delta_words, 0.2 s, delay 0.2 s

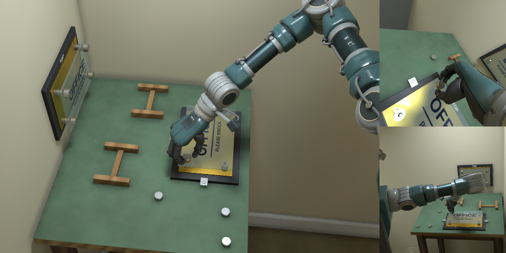R 5 1012 830, 1 100 0, -90 1 -43, 26, tips 17 26 124, 24 67 125, 6 66 125, -10 41 61, -22 40 55. Base. Camera 1919, 1 73 68, 100 -1 0

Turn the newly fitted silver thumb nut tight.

R left 1 ccw 6 close 23t499510498i499494499m500496499r500500500l501501500 B500500500
